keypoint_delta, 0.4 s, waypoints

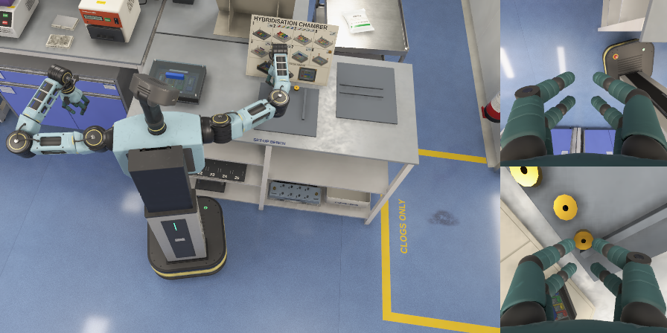R 172 1620 1373, 0 100 0, -62 0 -79, 19, tips 18 -18 131, 19 18 131, -19 17 131, -19 -18 131. L -710 1499 1105, 0 100 0, 99 0 -14, 21, tips 19 19 131, 19 -19 131, -19 -19 131, -19 18 131. Base. Camera 1660, 2 88 48, 100 -3 0

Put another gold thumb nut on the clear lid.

R500504500494499493505499507t500505500i500495500m500496500r500504500 L500500500505500499496500500t500500500i500499500m500500500r500501500 B500500500
